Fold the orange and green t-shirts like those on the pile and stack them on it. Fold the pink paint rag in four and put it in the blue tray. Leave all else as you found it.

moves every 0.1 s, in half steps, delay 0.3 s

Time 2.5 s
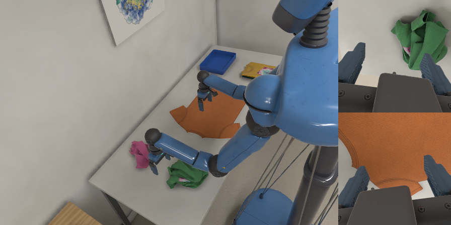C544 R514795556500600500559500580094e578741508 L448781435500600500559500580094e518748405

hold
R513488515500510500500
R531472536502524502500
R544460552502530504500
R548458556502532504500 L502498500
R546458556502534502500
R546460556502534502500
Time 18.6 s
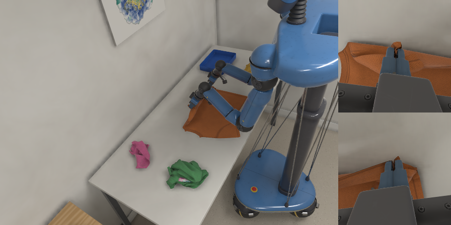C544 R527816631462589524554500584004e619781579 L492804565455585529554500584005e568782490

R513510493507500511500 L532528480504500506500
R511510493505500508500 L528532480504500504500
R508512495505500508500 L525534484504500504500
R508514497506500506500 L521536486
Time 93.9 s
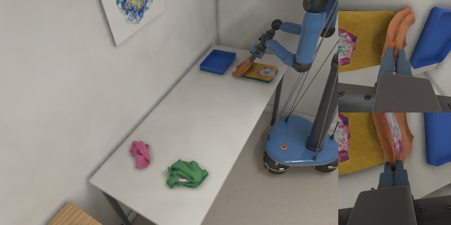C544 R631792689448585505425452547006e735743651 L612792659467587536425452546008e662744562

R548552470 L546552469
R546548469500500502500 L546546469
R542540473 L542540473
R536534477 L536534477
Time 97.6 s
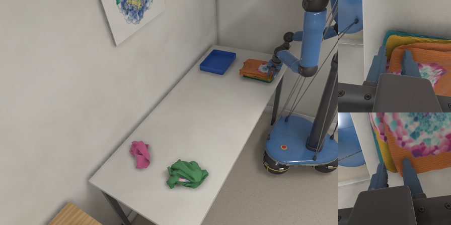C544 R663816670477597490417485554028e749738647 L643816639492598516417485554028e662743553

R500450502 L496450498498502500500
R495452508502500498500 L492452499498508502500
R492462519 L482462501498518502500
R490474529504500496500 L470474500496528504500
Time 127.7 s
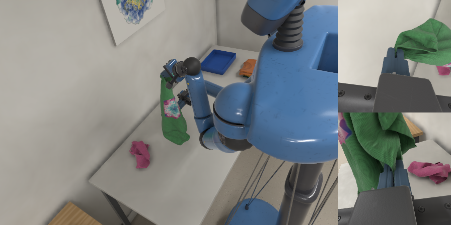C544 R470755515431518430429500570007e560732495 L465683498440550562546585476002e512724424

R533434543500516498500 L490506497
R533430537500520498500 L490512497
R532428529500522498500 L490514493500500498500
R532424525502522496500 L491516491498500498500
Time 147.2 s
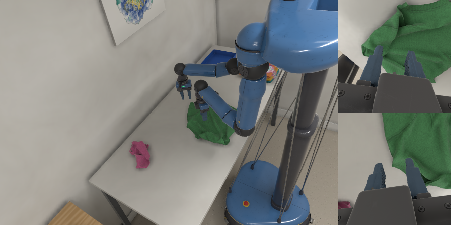C544 R483786570505600499599495489037e559723554 L509784519500600500478500598039e555744456

R502500500
hold
hold
R500500502
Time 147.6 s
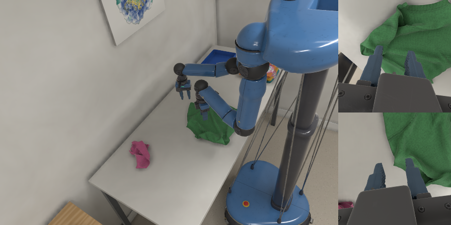C544 R483786570505600500599495489037e558723554 L509784519500600500478499598039e555744456

R502500502
R502500500
hold
hold
R500504500 L500504500
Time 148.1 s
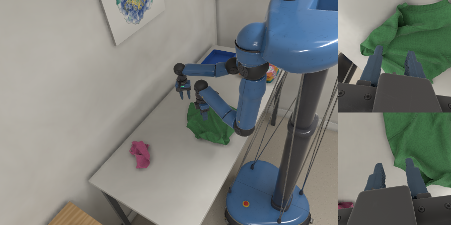C544 R484786570505600499599495489037e559723554 L509784519500600500478499598039e555744456

R500514500e500514500 L500514500e498514502
R500526500e500530500 L500528500e498530502
R500540500e500540500 L500540500e500540502
R500550500e500540500 L500548500e500542500
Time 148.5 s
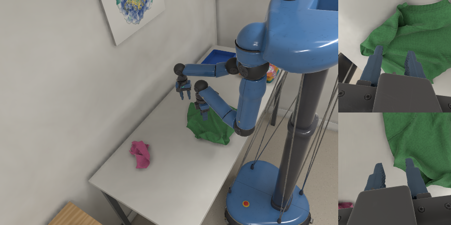C544 R484788570505600500599495489037e559724554 L509785519500600500478500598039e555745456

R500548500e500540500 L500548500e500542500
R500540500e500540500 L500542500e500540500
R500540500e500540500 L500540498e500540500
R500540500e500540500 L502538498e500540502
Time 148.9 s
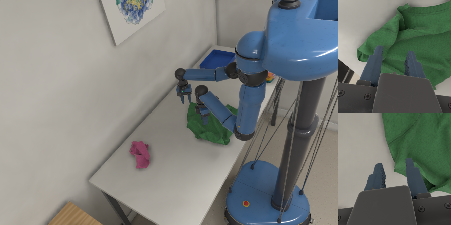C544 R484798570505600499599495489037e559733554 L509795519500600500478500598039e555755456

R500538500e500540500 L502538500e500540502
R500538500e500540500 L500540500e498540502
R500540500e500540500 L500540500e498540502
R500536500e500540500 L500536500e498540502
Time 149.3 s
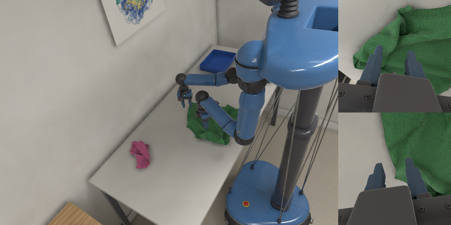C544 R484807570505600500599495489037e558742554 L509804519500600500478500598039e555763455

R500524500e502540500 L500524500e498540504
L500510500
hold
hold
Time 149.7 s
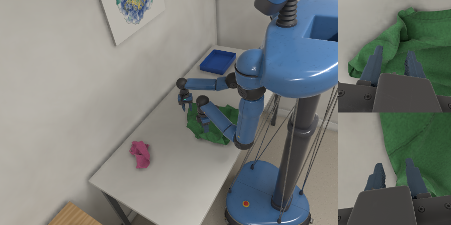C544 R483815570505600499599495489037e558751554 L509812519500600500478500598039e555772456

R502502498
hold
R500504500 L500502500
R502518500 L498512500
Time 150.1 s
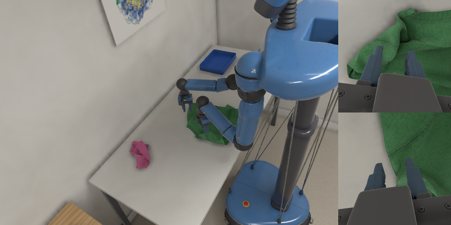C544 R484815570505600500599495489037e559752554 L509812519500600501478499598039e555773456

R504534498 L496522500
R504542498 L494526500498500500500
R502542498 L494528500
R502532498 L496524500
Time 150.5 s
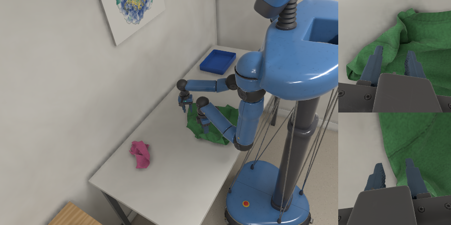C544 R484819570505600499599495489037e559752554 L508815519500600500478500598039e555773456

R500522498 L500522500
R500518500 L500520500
R500516500 L500518500
R500516500 L500520500
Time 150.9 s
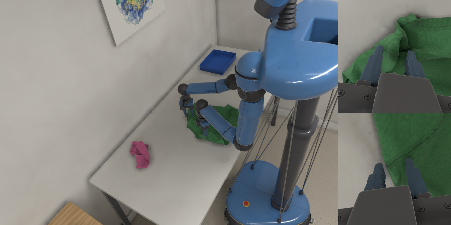C544 R484826569505600499599495489037e558751554 L507821519500600499478501598039e555773456

R500516500 L502518498
L502512500
R502506500 L500504500500500500497
L498500500500500500508
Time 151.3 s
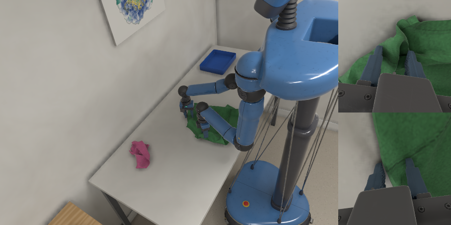C544 R484830569505600499599495489036e557750554 L508825519500600500478500598039e555773455

hold
hold
hold
hold
